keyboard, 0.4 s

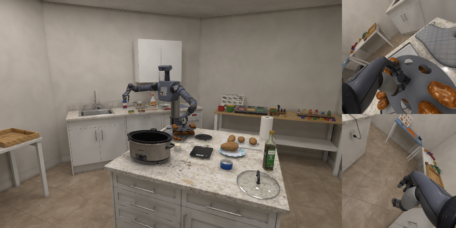R -588 428 2630, 0 100 1, -50 1 -87, 22, tips 15 21 124, 15 73 126, 7 43 74, -10 40 66, -21 39 59. L 134 586 2068, 0 100 0, 94 0 -33, 26, tips 16 -26 124, 24 -67 125, 6 -67 124, -9 -42 56, -22 -42 51. Base. Camera 715, 0 22 97, 100 0 0

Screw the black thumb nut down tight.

L> f1 q40 l1 z5 thumb -1 0 0 index 0 -1 0 middle 0 -1 1 ring 0 1 6 little 0 1 3
